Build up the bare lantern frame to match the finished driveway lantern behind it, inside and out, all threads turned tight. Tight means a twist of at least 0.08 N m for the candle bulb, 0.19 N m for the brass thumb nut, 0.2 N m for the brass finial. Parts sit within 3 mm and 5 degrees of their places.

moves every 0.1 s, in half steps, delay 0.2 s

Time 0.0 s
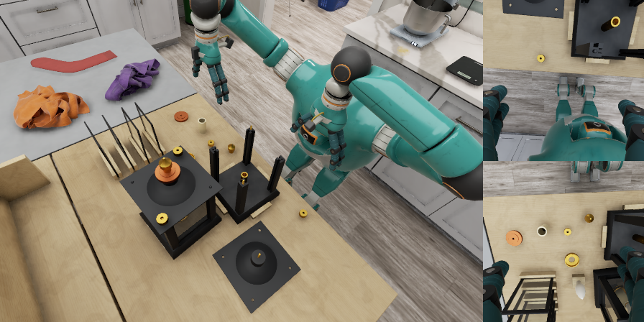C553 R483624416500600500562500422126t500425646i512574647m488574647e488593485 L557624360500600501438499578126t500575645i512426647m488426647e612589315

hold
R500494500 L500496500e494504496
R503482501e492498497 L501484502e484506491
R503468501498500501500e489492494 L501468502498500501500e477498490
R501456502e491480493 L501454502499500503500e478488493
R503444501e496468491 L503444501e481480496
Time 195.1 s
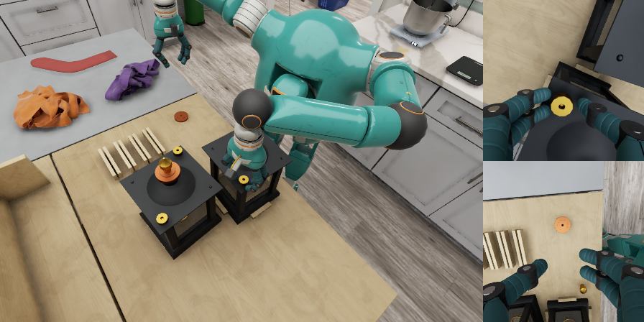C553 R453624445501600500581500559037t500472646i512526647m488527647e447583517 L510634338500600501409500542030t500524646i512477647m488477647e584586341

L502500499500382500500
L501500497500384500500
L501500497500384500500
L502500499500384500500
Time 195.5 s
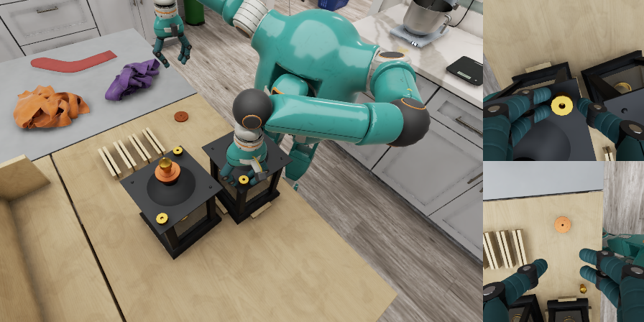C553 R453623445501600500581500559037t500472646i512526647m488527647e447583517 L510634338500600500410500457030t500524646i512477647m488477647e584584341

L502500499500384500500
L500500500500382500500e500480506
L500500500500382500500
L500498500500384500500
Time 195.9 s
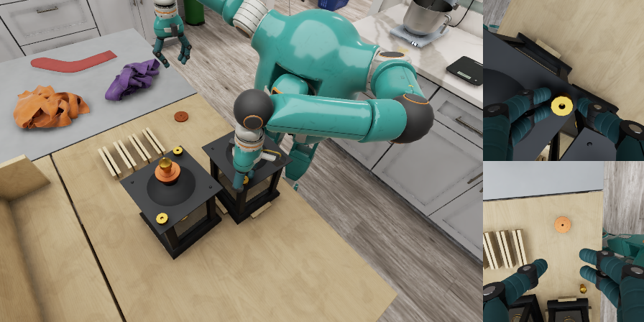C553 R453623445501600500581500559037t500472646i512526647m488527647e447583517 L510634337499600500475500403030t500524646i512477647m488477647e585581341

L503500501500384500500
L503500501500382500500
L503500501500386500500
L500500500500404500500
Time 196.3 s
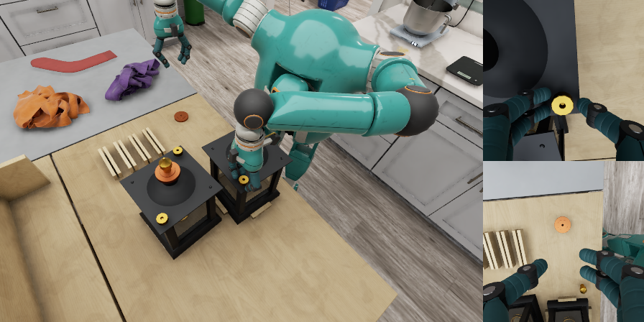C553 R453624445501600500581500559037t500472646i512526647m488527647e447583517 L510634337499600500558500419030t500524646i512477647m488477647e585578343

L500500500500428500500
L500500500500462500500
L500500500500488500500
hold
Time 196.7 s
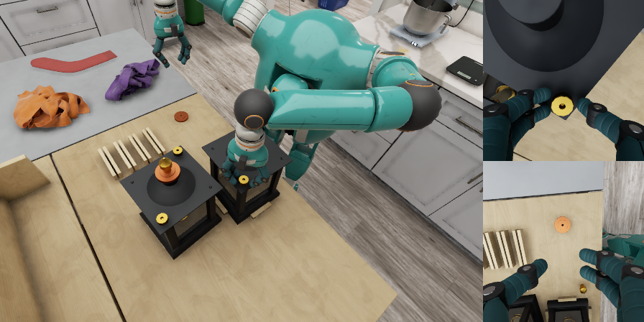C553 R453623445501600500581500559037t500472646i512526647m488527647e447583517 L510634338500600500595500469030t500524646i512477647m488477647e585575344

hold
L500500500500502500500t500495500i500505500m500506500
L501500502500504500500
L501500502500504500500t500495500i500505500
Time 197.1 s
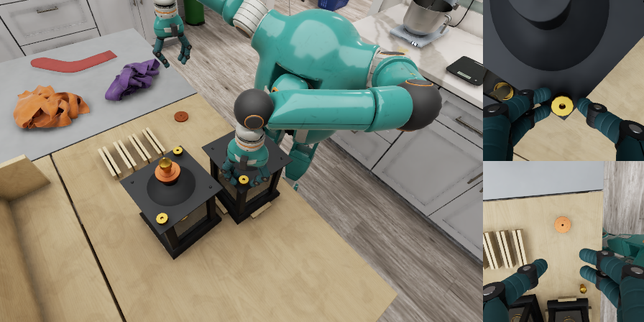C553 R453623445501600500581500559037t500472646i512526647m488527647e447583517 L510634338500600500596500471030t500524646i512477647m488477647e585575344

L500500500500504500500t500495500i500505500m500506500
L500500500500506500500t500495500i500505500m500506500
L500500500500510500500t500499500i500501500m500501500
L500500500500528500500t500489496i500507497m500508497
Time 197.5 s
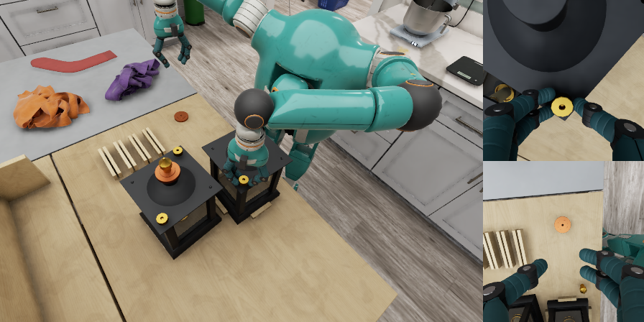C553 R453623445501600500581500559037t500472646i512526647m488527647e447583517 L510634338500600500595500468019t500519646i512483647m488483647e585575344

L499500498500550500500t500479490i500515494m500515493
L499500498500578500500t500473485i500520491m500521490
L497500499500600500500t500475486
L498498501500608500500t500474487i500520492m500521491
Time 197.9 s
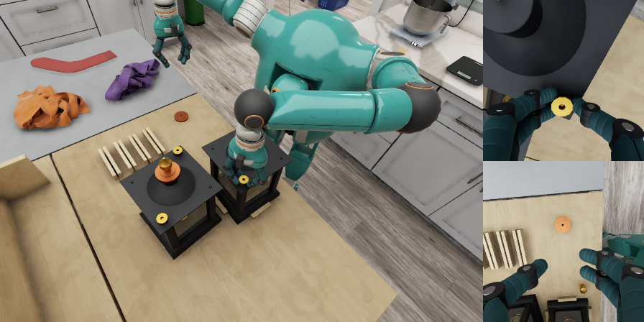C553 R453624445501600500581500559037t500472646i512526647m488527647e447583517 L510634338500600500582500443015t500517645i512485646m488485647e585576343

L498498501500608500500t500475487
L498498501500608500500
L496498501500610500500
L496498501500612500500
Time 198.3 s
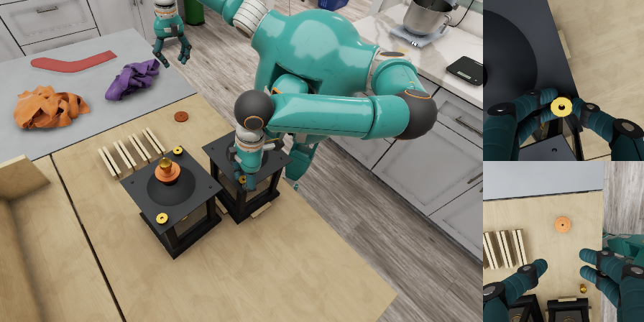C553 R453623445501600500581500559037t500472646i512526647m488527647e447583517 L510634337499600500517500402013t500516645i512485646m488485646e585579342

L499498503500610500500
L499498503500610500500
L499498503500610500500
L499498503498610501500
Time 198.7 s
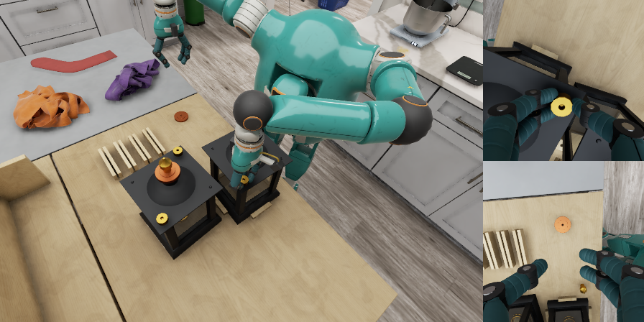C553 R453623445501600500581500559037t500472646i512526647m488527647e447583517 L510634337500600501440500420013t500516645i512486646m488485646e584582341

L499498503498610501500
L499498503500610500500
L501498502500610500500
L501498502500608500500
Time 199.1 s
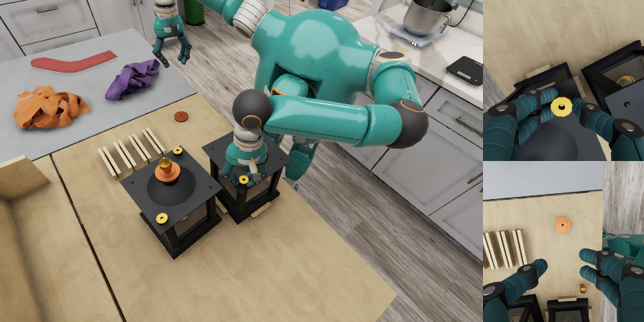C553 R453623445501600500581500559037t500472646i512526647m488527647e447583517 L510634338500600500401500490013t500516645i512485646m488485646e584585341

L501498502500608500500
L501498502500610500500e502500499
L501498502500610500500
L503498501500610500500
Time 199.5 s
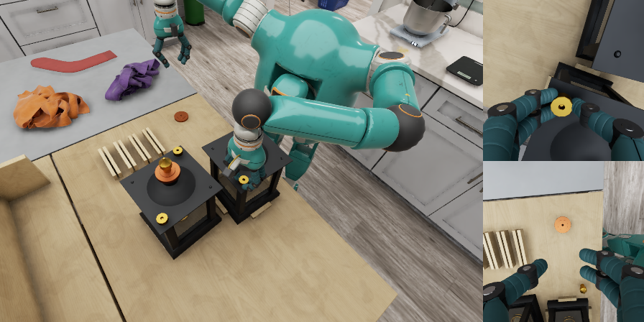C553 R453623445501600500581500559037t500472646i512526647m488527647e447583517 L510634338500600500424500565013t500516645i512485646m488485646e584587340

L502498499500610500500
L500498500500610500500i500521490
L499498498500608500500
L497498499502592499500
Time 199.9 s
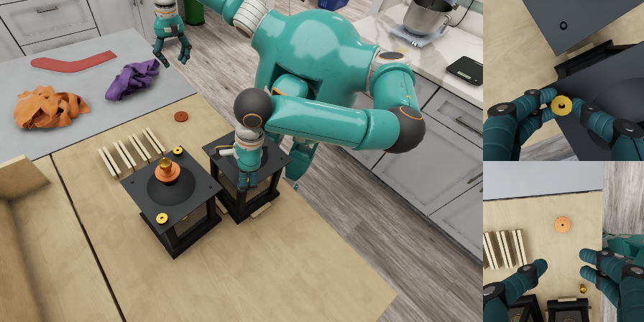C553 R453623445501600500581500559037t500472646i512526647m488527647e447583517 L510634338500600500495500600013t500516645i512484647m488487646e584588340

L496498500501570502500i500524489m500517492
L494498502501540502500i500526488m500512494
Lm500509496
hold
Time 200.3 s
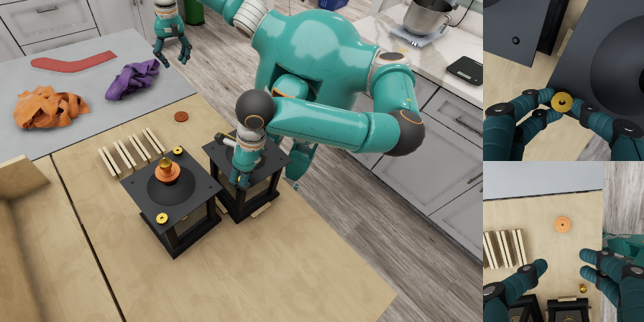C553 R453623445500600500581500559037t500472646i512526647m488527647e447583517 L511634338499600500551500586010t500515644i512482647m488494644e584589340

Lm500506497
hold
hold
hold
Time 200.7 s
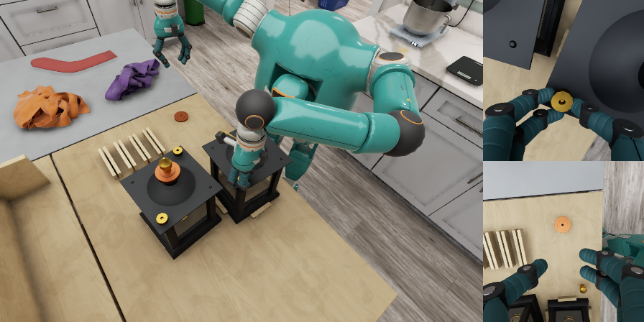C553 R453623445501600500581500559037t500472646i512526647m488527647e447583517 L511634338499600500554500584010t500515644i512482647m488494644e585589339

Rt500495501i500505501m500504501
Rt500481504i500519504m500518504 Li500527487
Rt500469503i500530503m500532503
Rt500459498i500540499m500536499
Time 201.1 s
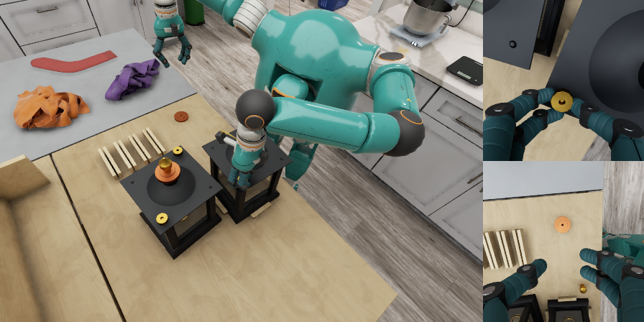C553 R453623445501600500581500559041t500470646i512529647m488529647e447583517 L511634338499600500554500584010t500515644i512482647m488494644e585589339

Ri500528497m500532496
Ri500520496
Rt500492498m500510498
Li500528487m500505498
